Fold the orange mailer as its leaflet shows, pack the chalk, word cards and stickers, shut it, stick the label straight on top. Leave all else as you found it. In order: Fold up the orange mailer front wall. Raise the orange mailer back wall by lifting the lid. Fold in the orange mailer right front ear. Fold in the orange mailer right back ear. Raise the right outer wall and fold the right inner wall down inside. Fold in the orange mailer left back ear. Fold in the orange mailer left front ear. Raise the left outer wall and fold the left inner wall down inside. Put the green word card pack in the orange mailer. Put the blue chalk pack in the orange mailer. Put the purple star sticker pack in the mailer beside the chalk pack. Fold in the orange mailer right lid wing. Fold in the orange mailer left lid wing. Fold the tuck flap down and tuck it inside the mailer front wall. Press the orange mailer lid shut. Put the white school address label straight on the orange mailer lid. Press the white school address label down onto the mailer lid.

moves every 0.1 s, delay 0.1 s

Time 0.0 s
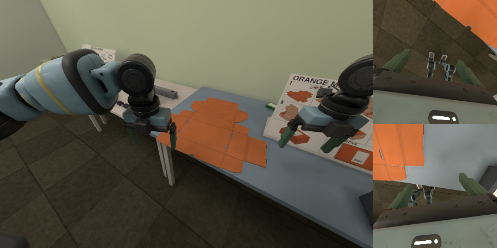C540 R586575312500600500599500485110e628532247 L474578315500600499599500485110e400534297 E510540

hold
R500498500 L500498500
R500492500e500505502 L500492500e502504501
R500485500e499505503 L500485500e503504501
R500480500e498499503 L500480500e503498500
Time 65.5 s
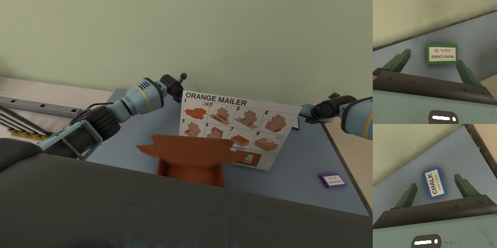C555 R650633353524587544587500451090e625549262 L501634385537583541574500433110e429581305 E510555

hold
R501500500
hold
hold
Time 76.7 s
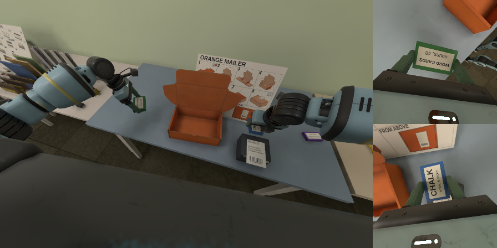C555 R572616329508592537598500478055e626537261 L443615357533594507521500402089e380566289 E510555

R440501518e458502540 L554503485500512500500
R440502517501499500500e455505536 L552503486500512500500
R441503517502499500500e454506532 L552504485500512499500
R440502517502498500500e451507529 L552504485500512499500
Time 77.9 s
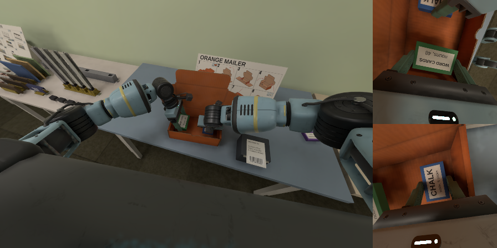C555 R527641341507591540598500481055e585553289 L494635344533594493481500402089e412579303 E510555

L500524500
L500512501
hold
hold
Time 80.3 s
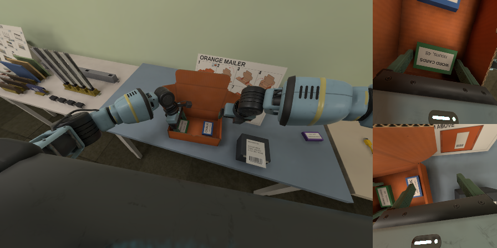C555 R554618340506591540599500485107e607538278 L494644344533594494481500402099e414583301 E510555

R562499495500498500500e536498465
R562501494499498500500e532499465
R561500495500498499500e527499467
R561500495500498499500e524500467
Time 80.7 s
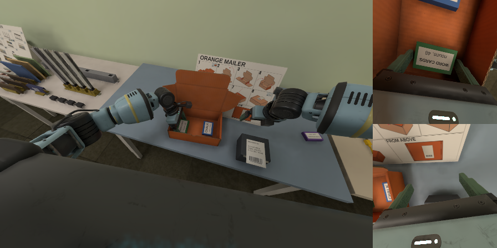C555 R581619337504591540599500489110e624538263 L494644344533594494481500402099e414583301 E510555

R561499495500498500500e522501466
R561500495500498500500e518502469
R561500495500497500500e515503471
R561500495500497500500e512503474
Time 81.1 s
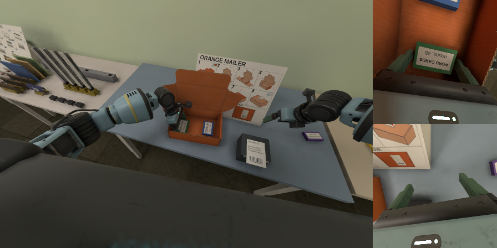C555 R607618336503591541600500492110e633538249 L494643344533594494481500402099e414583301 E510555

R561501494500498500500e509504480
R562500495500498499500e507505482
R561500495500497499500e505507487
R560501495500497500500e502505493
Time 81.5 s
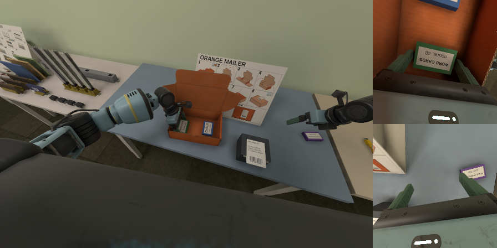C555 R633618334502591541600500496110e638540240 L494644344533594494481500402099e414583301 E510555

R560505495500497500500
R557512495
R541532496500498499500
R523542499
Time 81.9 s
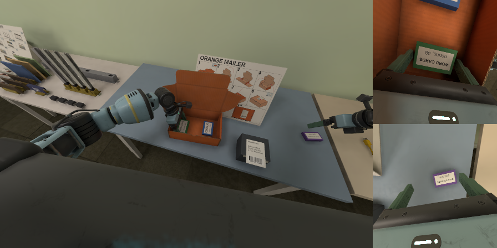C555 R658623332500591541600501499110e638544240 L494644344533594494481500402099e414584301 E510555

R509531499
R502511500
hold
hold
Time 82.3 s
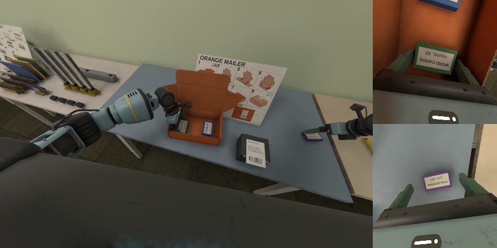C555 R662633332500591541600500500110e635552244 L494644344533594494481500402099e414584301 E510555

R500510500500500500486 L500477500
R501520501 L500453500
R501525500500501500500 L500441501
R500523500 L500447499e493477510
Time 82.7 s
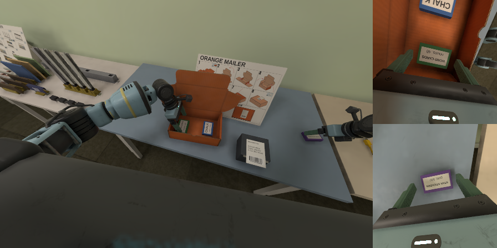C555 R662639332500591541600500500096e634554245 L494632344533594494481500402099e412580302 E510555

R500514500e497505506 L499466500
R500505500 L499488499
hold
R500500500500500500481
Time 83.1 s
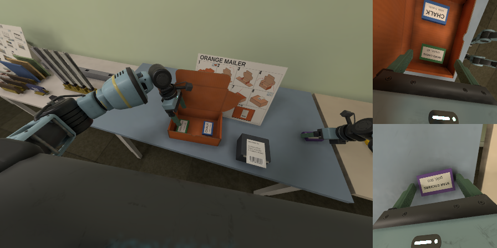C555 R662643332500591541600500499096e633557247 L493619343533594494481500402099e411573305 E510555

R500500500
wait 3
R500500500500500500496
hold
hold
R500473500 L478498506
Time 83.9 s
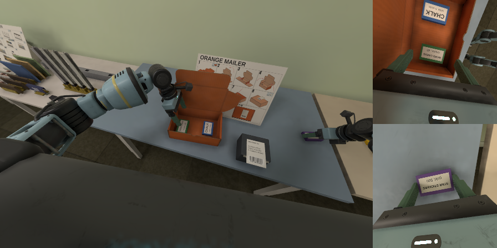C555 R662643332500591541600500499079e633557247 L493619344533594493481500402099e411573305 E510555

R496447500 L456496512
R482439501500496500500 L444494514
R464452502499491500500 L445495513500500500460
R450471505499486500500e504481490 L446496514500500500460
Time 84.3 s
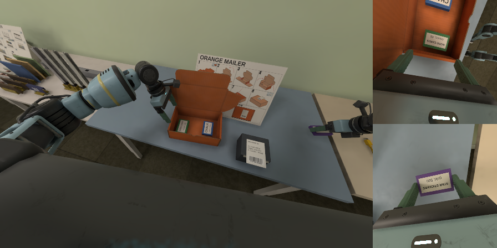C555 R659626332499591541600500501079e637547241 L479618347534594493481500402099e401572302 E510555

R439488506500484500500e501488498 L447496514500500500460
R434497506500483501500e499494503 L447495513500500500460
R433499505500482501500e497496508 L450495512
R433501505500482500500e495498513 L469498507
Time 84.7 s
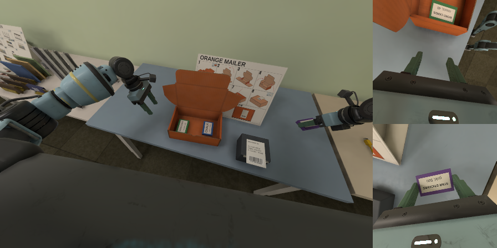C555 R634618334491591540597500523079e638541239 L455615353534594494481500402051e389568296 E510555

R432498506500482500500e493497517 L489497504
R433501505500482501500e491498521
R434500505500482501500
R433499505500483500500
